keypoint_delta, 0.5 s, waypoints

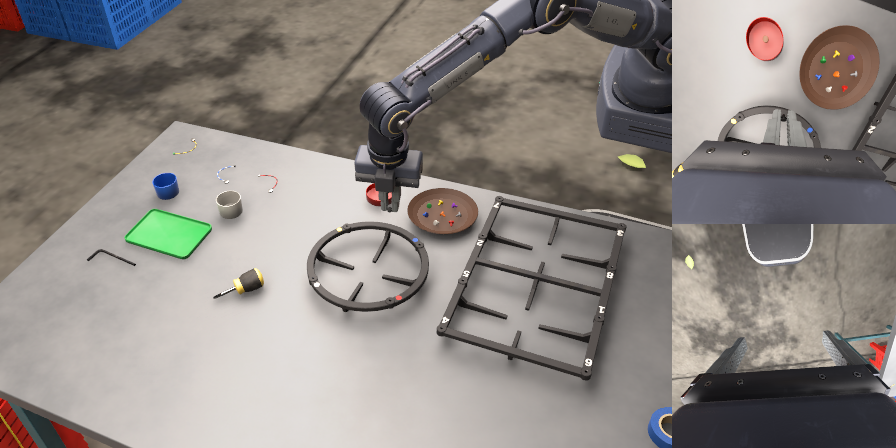R 334 591 1576, 0 100 0, -49 0 -87, 110. L 40 830 978, 1 99 13, 97 2 -24, 9. Camera 910, -5 67 74, 100 7 0

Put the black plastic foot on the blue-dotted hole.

R500499500 L561503494450494415466494428
